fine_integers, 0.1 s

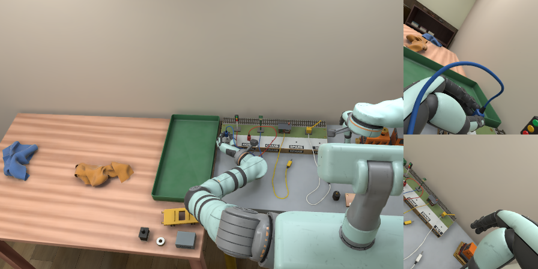R 403 -40 327, 0 0 -100, 100 0 0, 81, tips 13 -10 103, 18 89 104, 3 90 105. L 608 333 69, 98 11 -17, 11 -99 -2, 7, tips 13 -30 104, 17 -49 106, 4 -50 105. Camera -347 192 1236, 62 16 -77, 11 -99 -11
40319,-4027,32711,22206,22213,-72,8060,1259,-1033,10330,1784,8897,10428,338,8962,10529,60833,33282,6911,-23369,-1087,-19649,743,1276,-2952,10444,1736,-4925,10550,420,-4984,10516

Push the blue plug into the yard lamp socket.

40305,-4010,32717,22201,22213,-74,8060,1258,-1032,10331,1784,8896,10429,337,8961,10529,61002,33138,6616,-23386,-1084,-19631,0,1395,-4153,10046,1684,-4102,10265,421,-4667,10391
